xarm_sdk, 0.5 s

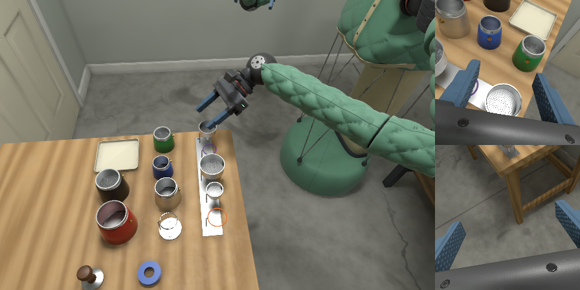R 592 -5 278, 37 70 -61, 89 -45 3, 110. L 817 370 137, 80 21 -57, 26 -97 0, 65. Camera 903 950 757, -13 -60 -79, -98 18 3
right.set_servo_cartesian([591.7, -4.8, 277.9, 176.8, -52.1, 65.8])
right.set_gripper_position(850)
left.set_servo_cartesian([816.9, 370.4, 137.0, -179.7, -55.5, 14.7])
left.set_gripper_position(501)

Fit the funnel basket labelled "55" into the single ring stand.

right.set_servo_cartesian([592.0, -4.5, 277.8, 176.8, -52.1, 65.8])
left.set_servo_cartesian([783.1, 355.0, 131.2, -179.5, -54.9, 14.5])
